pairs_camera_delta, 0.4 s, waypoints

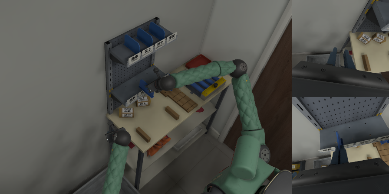R 9 -67 1726, -53 4 85, 73 -49 48, 3. L -202 208 1652, -39 -4 92, 88 -32 36, 22. Base. Camera 1656, 8 -64 -76

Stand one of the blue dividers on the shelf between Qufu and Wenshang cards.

R: position x=-90 y=-35 z=+20 rotation rx=+0.3 ry=-0.6 rz=+0.4 grip=-3 | L: position x=+1 y=-1 z=-1 rotation rx=-0.4 ry=+0.2 rz=-0.6 | base forward=+0 left=+0 turn_left=+0.0
